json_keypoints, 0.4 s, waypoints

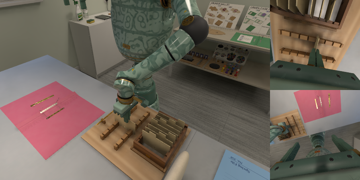R 410 -35 1269, 0 0 -100, 0 -100 0, 110. L 454 281 837, 0 0 -100, 100 5 0, 1. Base. Camera 802 623 1389, -60 -51 -62, -65 76 0
{"right": {"points": [410.0, -34.7, 1389.0, 409.8, 30.2, 1269.0, 409.9, -99.8, 1269.1]}, "left": {"points": [454.6, 281.2, 956.5, 464.7, 281.7, 836.5, 443.9, 280.7, 836.6]}, "base": [0.0, 0.0, 0.000]}

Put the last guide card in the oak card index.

{"right": {"points": [410.0, -34.6, 1389.1, 409.8, 30.3, 1269.0, 409.8, -99.7, 1269.1]}, "left": {"points": [457.8, 306.8, 1054.7, 468.1, 307.4, 934.7, 447.8, 306.4, 934.7]}, "base": [0.2, 0.2, 0.000]}
